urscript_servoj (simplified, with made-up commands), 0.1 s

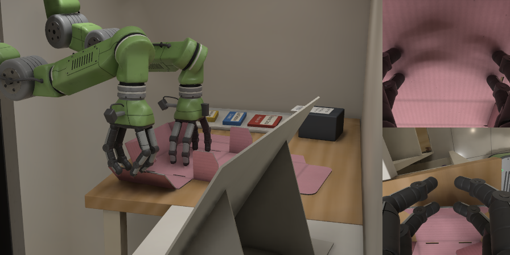R joints 6 2 53 57 54 -146 -125, 537 -269 66, 0 -8 -100, -100 8 0, 20, tips 19 -18 146, 18 18 147, -18 17 146, -18 -17 146. L joints -19 12 54 29 40 -118 -36, 565 26 16, 1 0 -100, 9 100 0, 113, tips 18 65 147, 18 -64 147, -18 -65 147, -18 66 147. Torso joints 701. Base. Camera 1074 -1336 464, -34 91 -25, 94 35 0
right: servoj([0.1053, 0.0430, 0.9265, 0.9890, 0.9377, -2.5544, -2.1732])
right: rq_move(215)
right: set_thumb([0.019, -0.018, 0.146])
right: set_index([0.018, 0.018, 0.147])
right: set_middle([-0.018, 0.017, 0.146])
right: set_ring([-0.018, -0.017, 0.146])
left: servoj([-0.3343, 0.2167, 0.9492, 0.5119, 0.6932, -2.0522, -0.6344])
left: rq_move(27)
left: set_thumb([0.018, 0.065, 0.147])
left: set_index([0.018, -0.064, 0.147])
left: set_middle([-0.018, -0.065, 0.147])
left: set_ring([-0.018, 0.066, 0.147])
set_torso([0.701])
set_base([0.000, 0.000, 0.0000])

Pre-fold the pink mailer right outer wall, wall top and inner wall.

right: servoj([0.0582, 0.0461, 0.9777, 0.9373, 0.9770, -2.5860, -2.0943])
right: rq_move(216)
right: set_index([0.018, 0.017, 0.146])
right: set_middle([-0.018, 0.021, 0.147])
right: set_ring([-0.018, -0.020, 0.147])
left: servoj([-0.3350, 0.2164, 0.9218, 0.5135, 0.6809, -2.0216, -0.6487])
left: rq_move(58)
left: set_thumb([0.019, 0.059, 0.148])
left: set_index([0.018, -0.058, 0.149])
left: set_middle([-0.018, -0.066, 0.146])
left: set_ring([-0.018, 0.057, 0.148])
set_torso([0.700])
set_base([0.000, 0.000, 0.0003])
